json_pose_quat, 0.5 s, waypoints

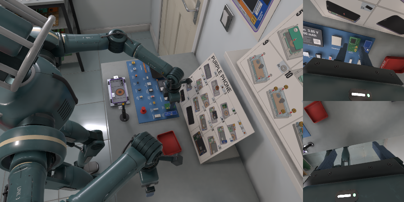R 358 -320 281, 0 0 -100, 0 -100 0, 110. L 576 77 43, 0 0 -100, -1 -100 0, 37. Base. Camera 302 -531 1004, 16 55 -82, 97 -22 4
{"right": {"position": [0.358, -0.320, 0.281], "rotation": [0.000, -1.000, 0.000, 0.000], "gripper": 0.110}, "left": {"position": [0.576, 0.077, 0.043], "rotation": [0.001, -1.000, 0.007, -0.002], "gripper": 0.037}, "base": [0.000, 0.000, 0.000]}

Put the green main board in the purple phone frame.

{"left": {"position": [0.576, 0.076, 0.023], "rotation": [0.002, -1.000, 0.007, 0.002]}}
